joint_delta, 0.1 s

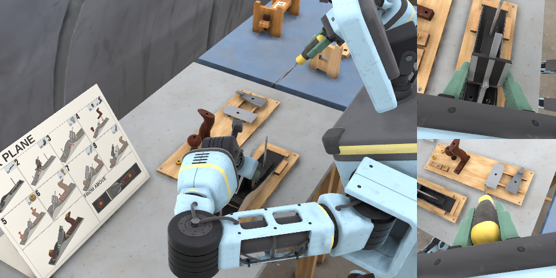R joints 78 76 -15 133 -83 85 19, 418 -298 264, 53 37 -77, 57 -82 0, 29. L joints 123 52 -102 125 -75 45 -25, 410 82 95, 0 -64 -77, -100 0 0, 50. Torso joints 407. Base. Camera -51 990 1025, 42 -65 -63, -84 -54 0

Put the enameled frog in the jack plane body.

R500501501501501499500471 L490500488501485486499490 B500500500
